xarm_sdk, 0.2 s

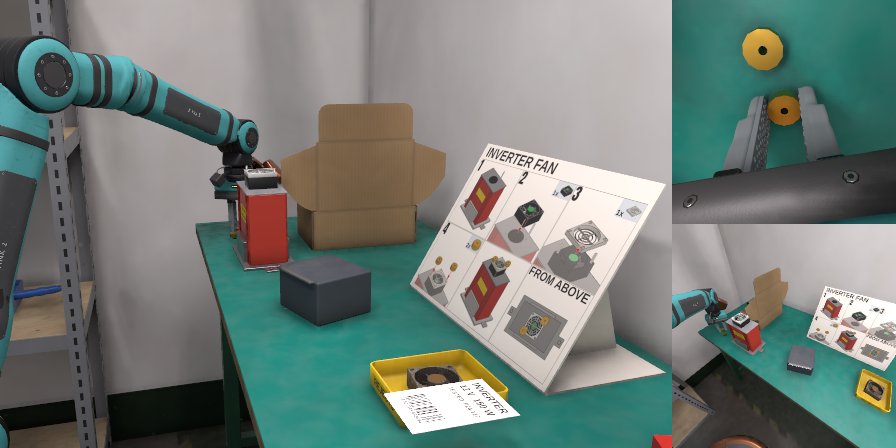R 786 188 16, 0 0 -100, -50 87 0, 24. Camera -136 -1016 411, 70 67 -25, 69 -72 0
arm.set_servo_cartesian([786.1, 187.8, 15.9, -180.0, -0.2, -150.1])
arm.set_gripper_position(188)

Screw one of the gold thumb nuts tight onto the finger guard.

arm.set_servo_cartesian([783.9, 183.7, 59.3, -180.0, -0.2, -151.1])
arm.set_gripper_position(105)
